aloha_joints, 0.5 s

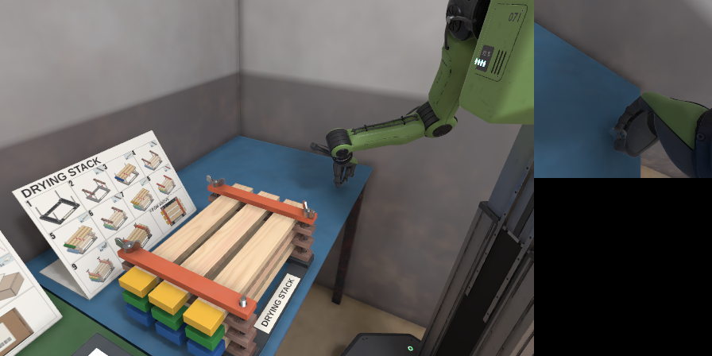R joints -19 30 99 -104 130, 226 -430 36, -1 -2 -100, -58 -81 2, 15, tips 15 31 125, 24 60 126, 6 63 125, -10 41 57. Torso joints 853. Base. Camera 504 555 609, -2 -87 -50, -100 0 3
[-0.333, 0.528, 1.732, -1.810, 2.265, 0.15, 0.015, 0.031, 0.125, 0.024, 0.060, 0.126, 0.006, 0.063, 0.125, -0.010, 0.041, 0.057, 0.853, 0.000, 0.000, 0.000]

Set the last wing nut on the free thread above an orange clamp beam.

[-0.270, 0.571, 1.861, -1.824, 2.025, 0.00, 0.016, 0.042, 0.122, 0.023, 0.054, 0.124, 0.006, 0.057, 0.123, -0.010, 0.042, 0.056, 0.853, 0.000, 0.000, 0.000]
